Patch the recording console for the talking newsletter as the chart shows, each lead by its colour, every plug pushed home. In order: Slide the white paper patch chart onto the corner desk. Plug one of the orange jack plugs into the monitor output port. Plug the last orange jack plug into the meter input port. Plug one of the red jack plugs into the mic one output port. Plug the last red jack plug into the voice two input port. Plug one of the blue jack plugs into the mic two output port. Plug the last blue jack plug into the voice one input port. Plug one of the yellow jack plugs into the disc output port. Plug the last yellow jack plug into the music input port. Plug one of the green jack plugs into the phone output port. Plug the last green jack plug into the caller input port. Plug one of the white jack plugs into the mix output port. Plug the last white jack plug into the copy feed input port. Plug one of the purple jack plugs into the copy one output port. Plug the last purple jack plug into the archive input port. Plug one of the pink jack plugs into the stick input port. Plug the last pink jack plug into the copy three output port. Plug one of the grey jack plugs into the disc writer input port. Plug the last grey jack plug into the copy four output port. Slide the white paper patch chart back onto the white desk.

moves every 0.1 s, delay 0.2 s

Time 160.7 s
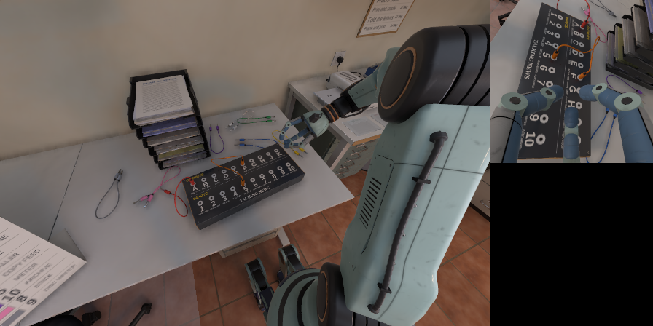C552 R530606358427566481471496596023t500481647i517510646m483510646e554522297

R431501489512470490500
R434501489513470491500
R435501489514469493500
R437502490515469494500
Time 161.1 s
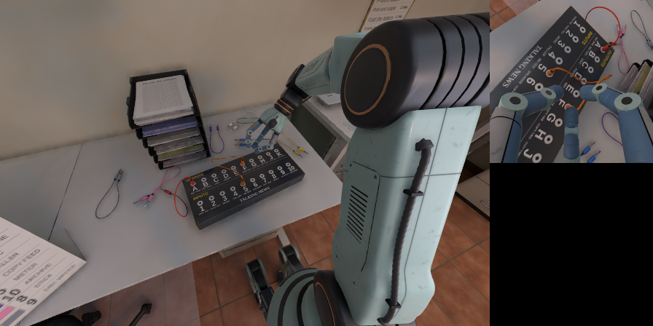C552 R501608353451581467432489572023t500481647i517510646m483510646e540521295

R440502490515470496500
R441502489514470497500
R441502489515469498500
R440502490516469499500
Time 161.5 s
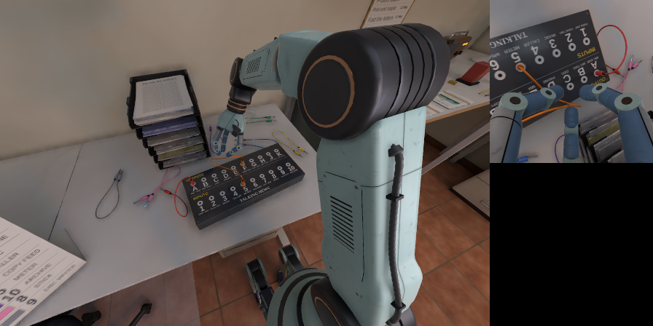C552 R474609348474591468406483529023t500481647i517510646m483510646e528523295

R442501490515470500500
R441502489515470501500
R441505489515470502500
R441510489515470503500
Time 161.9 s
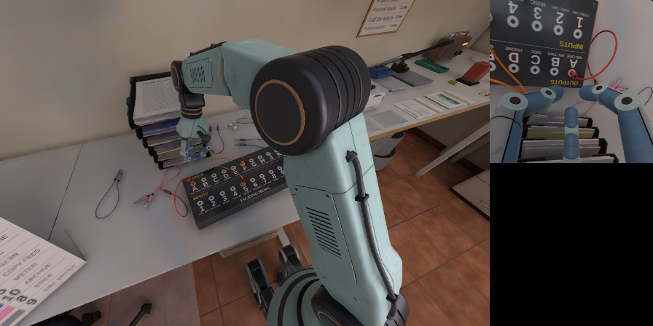C552 R448610344488597481404484479023t500481647i517510646m483510646e514528294

R440516489515469504500
R444529489515469505500
R451543491515471506500
R466554494513473506500
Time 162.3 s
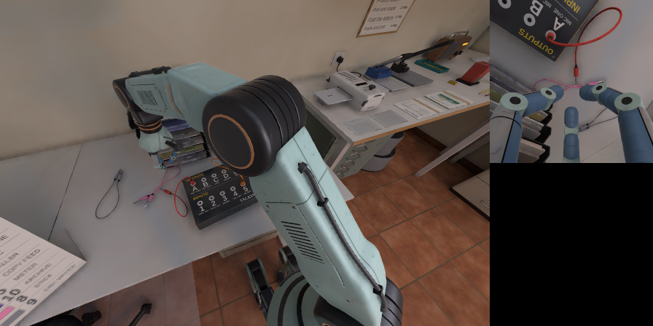C552 R422617340488599498425490434023t500481647i517510646m483510646e499536292

R480560496511476505500
R493553499508483504500
R500542500506490504500
R502523501503496503500
